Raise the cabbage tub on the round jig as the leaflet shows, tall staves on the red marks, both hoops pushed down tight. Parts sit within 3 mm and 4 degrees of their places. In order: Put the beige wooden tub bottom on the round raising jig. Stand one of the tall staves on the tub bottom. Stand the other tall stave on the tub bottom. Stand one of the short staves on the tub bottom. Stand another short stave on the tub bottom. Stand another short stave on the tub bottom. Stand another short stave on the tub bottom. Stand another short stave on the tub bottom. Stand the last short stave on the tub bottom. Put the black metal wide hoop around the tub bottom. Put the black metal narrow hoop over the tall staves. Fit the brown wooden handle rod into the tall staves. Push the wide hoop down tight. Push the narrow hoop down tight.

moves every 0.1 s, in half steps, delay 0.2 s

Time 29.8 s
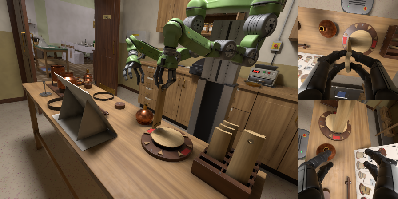C521 R484554468517578440436462433083t518450647i518550647m482550647r482450647e544521533 L520550433497600503574505433005t518511645i518490646m482489646r482510645e594500458

L513510490
L506500498
hold
hold
hold
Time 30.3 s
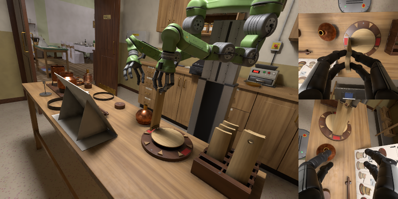C521 R484554468517578440437462432083t518450647i518550647m482550647r482450647e544521533 L521554433496600504571506430005t518511645i518490646m482489646r482510645e595503458

hold
hold
hold
L504498499
L504496499
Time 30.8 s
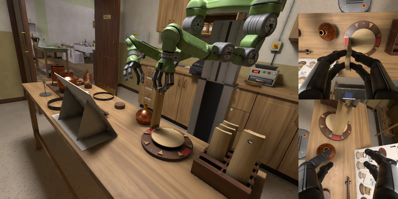C521 R484554468517578440437462433083t518450647i518550647m482550647r482450647e544521533 L521554433496600504571506430005t518511645i518490646m482489646r482510645e595503458

hold
hold
hold
L507506500503498500500
L510512497504494502500
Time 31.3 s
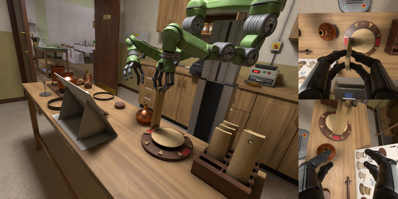C521 R484554468517578440437462433083t518450647i518550647m482550647r482450647e544521533 L521554432496600504571506430005t518511645i518490646m482489646r482510645e595503457

L510512497
L508510497
L506508498
L504502499
hold
